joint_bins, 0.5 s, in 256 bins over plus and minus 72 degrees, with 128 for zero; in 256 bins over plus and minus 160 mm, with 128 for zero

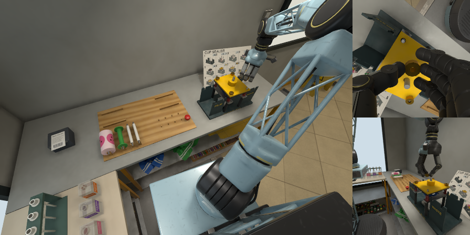R joints 65 37 32 87 -21 64 -154, 585 -495 302, -2 2 -100, -59 80 3, 23, tips 0 -22 174, 30 16 176, 0 25 178, -30 16 176. Torso joints 546. Base. Head -19 53. Camera 11 178 889, 57 -20 -80, -33 -94 0

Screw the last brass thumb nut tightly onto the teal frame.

130 136 130 127 122 123 120 14 128 128 128 128 128 128 128 128 128 128 128 128 128 128 128 128 128 128
